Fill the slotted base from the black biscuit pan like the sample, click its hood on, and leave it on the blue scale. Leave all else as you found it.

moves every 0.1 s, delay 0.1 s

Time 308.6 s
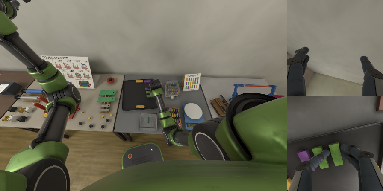C557 R521690372499600498497497400026t500478646i512521647m488521647e545655275 L376514375461472588478595521126t500575645i512426647m488426647e408598308 E486557

R500505499t500503499i500499499m500498499
Rt500504498i500499499m500496499
Rm500495498
Ri500498499
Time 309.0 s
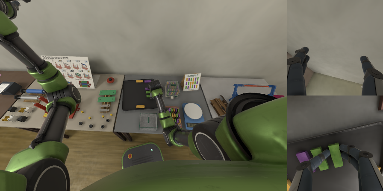C557 R523687374499600498497498400025t500479645i512520646m488522647e548652277 L378511376461472587478595521126t500575645i512426647m488426647e410594309 E486557

hold
hold
R501501494
R502500489
R502500480
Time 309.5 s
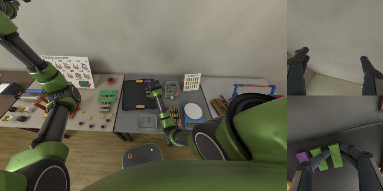C557 R523687373499600498497498400025t500479645i512520646m488522646e548652277 L378511376461472587478595521126t500575645i512426647m488426647e410594309 E486557

R503500473500501499500
R503500468
R504500468
R503500475500501500500
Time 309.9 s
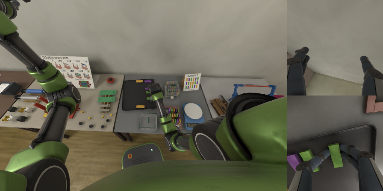C557 R521691363500600498496498400025t500479645i512520646m488522646e547657268 L376514375461472588478595521126t500575645i512426647m488426647e408598308 E486557

R502500483
hold
R501500496
hold
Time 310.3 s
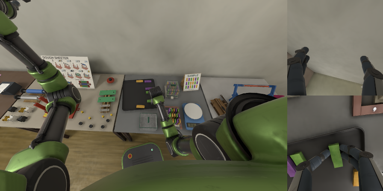C557 R524687360500600498496498400025t500479645i512520646m488522646e551654265 L378511376461472587478595521126t500575645i512426647m488426647e410594309 E486557

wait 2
Rt500502500i500499500m500498500
Rt500499500i500499500m500499500
Rt500499500i500502500m500502500
Rt500497500i500503500m500503500
Rt500498500
hold
R501499499t500499500i500499500m500498500
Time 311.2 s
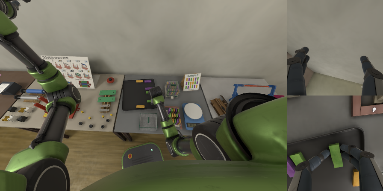C557 R522691358500600498495498400030t500477645i512522646m488525647e549657262 L376514375461472588478595521126t500575645i512426647m488426647e408598308 E486557

R501497499500501502500i500499500m500498500
R502494500499502506500
R502493500499504511500i500501500
R504492500499505516500
R506491499498507522500
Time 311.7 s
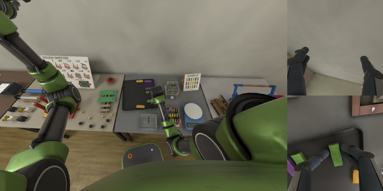C557 R522690358495600497493497400029t500476645i512522646m488523647e549657262 L376514375461472588478595521126t500575645i512426647m488426647e408598308 E486557

R508491499498508527500i500501500
R509491499497510531500m500501500
R509491500498510533500
R508492500498511533500
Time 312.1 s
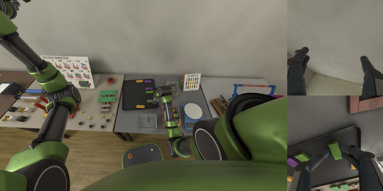C557 R524687358467594497486491401030t500476645i512523646m488523647e551658260 L376514375461472588478595521126t500575645i512426647m488426647e408598308 E486557

R507494500498510530500
R506497499498508526500
R504498499498506520500
R503499499499505515500
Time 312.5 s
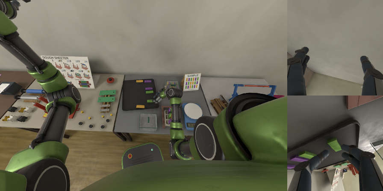C557 R525685358436577500479483404030t500476645i512523646m488524647e552658257 L376514375461472588478595521126t500575645i512426647m488426647e408598308 E486557

R501499499499503509500
hold
R500500499
R500500499500500501500
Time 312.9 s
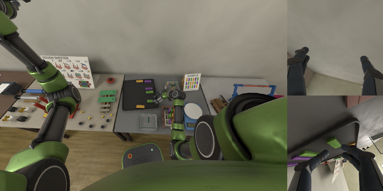C557 R525684358426567502478478405030t500476645i512523646m488524647e552658256 L376514375461472588478595521126t500575645i512426647m488426647e408598308 E486557

hold
hold
hold
R501500499500499500500
R501501500500498500500
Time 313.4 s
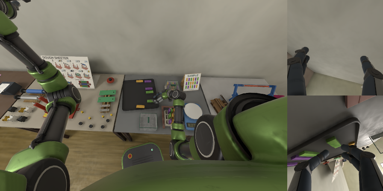C557 R525684358425567502478478405030t500476645i512523646m488524647e552658256 L376514375461472588478595521126t500575645i512426647m488426647e408598308 E486557

R501502501501495500500
R501504501501493500500
R501507501500492500500
R501511501500493499500
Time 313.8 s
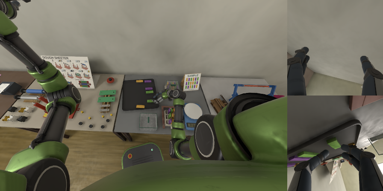C557 R527682360426567497485479403030t500476645i512523646m488524647e555654260 L378511376461472587478595521126t500575645i512426647m488426647e410594309 E486557

R501513501
R501513500t500503500i500496500m500496500
R500510500t500504500m500495500
R500507500t500504500i500495500m500495500
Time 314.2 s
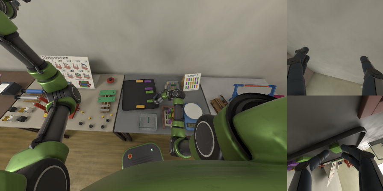C557 R526690359426567494488479403027t500477645i512522646m488522647e552658260 L376514375461472588478595521126t500575645i512426647m488426647e408598308 E486557

Rt500501500i500499500m500499500
Rt500502499i500497499m500498499
Rt500505498i500494498m500496498
R500502498
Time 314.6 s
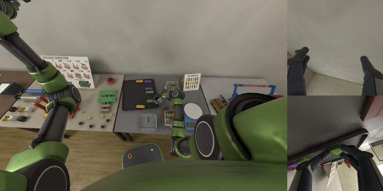C557 R528687361426567494489479403023t500480645i512521647m488519646e555654262 L378511376461472587478595521126t500575645i512426647m488426647e410594309 E486557

Rt500505499i500493498m500497499
hold
R500499498
R500494499m500499500
R500488498499500497500
R501481496500500491500t500504499
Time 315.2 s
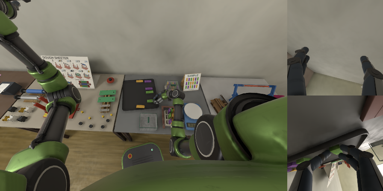C557 R528687361426567494489479403020t500481644i512520646m488515645e555654262 L378511376461472587478595521126t500575645i512426647m488426647e410594309 E486557

R502478490500500482500t500501500i500495499m500502501
R504475482499500475500i500496499m500503501
R507473473499500469500i500495499m500502501
R511472464499500466500t500503499
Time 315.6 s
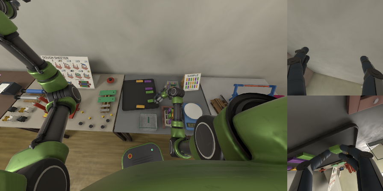C557 R526684356438578494485481403021t500480645i512520646m488516645e552658259 L376514375461472588478595521126t500575645i512426647m488426647e408598308 E486557

R514472456499500464500t500504499i500494499m500499500
R516473450499500463500i500494498m500498499
R517476445498500462500t500505498i500493498
R518478443498500462500m500498499
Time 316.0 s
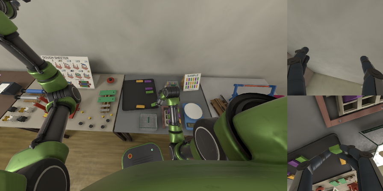C557 R531676343474596493478487403021t500480645i512520647m488516646e552658253 L376514375461472588478595521126t500575645i512426647m488426647e408598308 E486557

R518481443498501462500t500506499i500492498m500498500
R518485445498501462500
R516490449498500462500t500505499
R514495455498500463500t500506498i500491497m500499500
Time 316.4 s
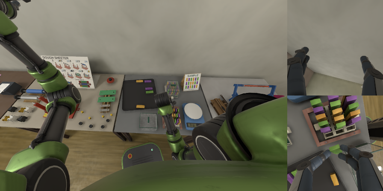C557 R540666327517598492474497404019t500481645i512520647m488514645e559653247 L378511376461472587478595521126t500575645i512426647m488426647e410594309 E486557

R511500463498500466500
R508504472499500470500
R505506481499500476500
R503508488499500483500
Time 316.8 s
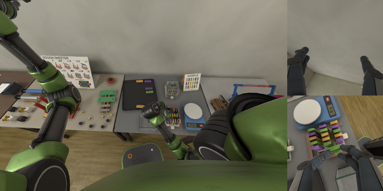C557 R545665314554584491474506404018t500482645i512520647m488513645e566652245 L378511376461472587478595521126t500575645i512426647m488426647e410594309 E486557

R502507494499500489500t500503499m500501500
R502505497t500501500i500493498m500502501
hold
hold
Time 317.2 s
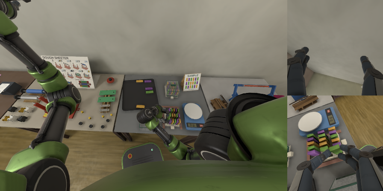C557 R546667311567574491476510403019t500481645i512520647m488514645e568652246 L378511376461472587478595521126t500575645i512426647m488426647e410594309 E486557

R500500499t500503499i500494498
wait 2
R500500499
R500501499
R500503499
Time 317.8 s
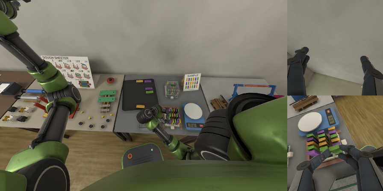C557 R546667311567574490476509403020t500480645i512520647m488515646e568652246 L378511376461472587478595521126t500575645i512426647m488426647e410594309 E486557

R501504499
R501505499
R501506499
R500506498502501500500
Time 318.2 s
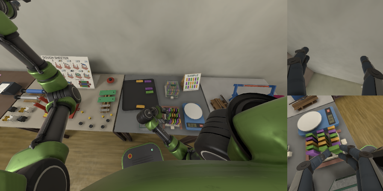C557 R546668311567574490476509403020t500480645i512520647m488515646e568652245 L378511376461472587478595521126t500575645i512426647m488426647e410594309 E486557

R500506497
R500506497503500500500
R501506497503500500500
R501506497504500500500
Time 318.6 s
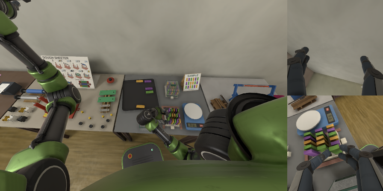C557 R546671310567574492475512404020t500480645i512520647m488515646e569652245 L378511376461472587478595521126t500575645i512426647m488426647e410594309 E486557

R501506496504500500500
R501506497
R500506497503500500500
R500505498
